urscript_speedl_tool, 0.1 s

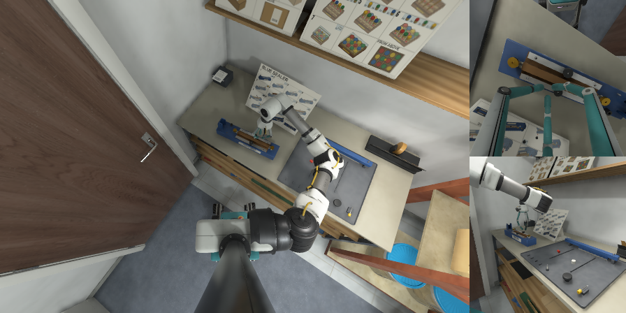R 156 989 516, -2 100 3, -83 -3 56, 20, tips 0 -16 200, 14 8 200, -15 8 200. Base. Camera 1104, 0 93 36, 100 0 0

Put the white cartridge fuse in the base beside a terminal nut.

speedl(in_tool([0.032, -0.253, 0.008, 0.03, -0.03, -0.06]), a=5)
rq_move(243)
set_thumb([0.000, 0.011, 0.004])
set_index([-0.010, -0.005, 0.004])
set_middle([0.000, 0.000, 0.000])
set_base([0.000, 0.000, 0.00])
